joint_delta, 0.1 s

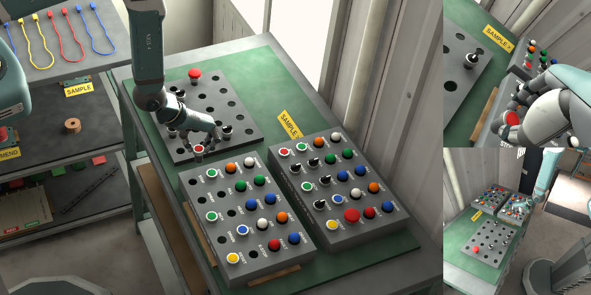R joints 22 63 119 -38 0, 495 -158 132, 0 0 -100, 93 -38 0, 22, tips 15 27 124, 21 63 125, 4 64 126. Torso joints 939. Camera -113 -1072 1276, 41 56 -72, 82 -58 2

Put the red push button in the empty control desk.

R549509525470496485t500511498i499493498m500497499
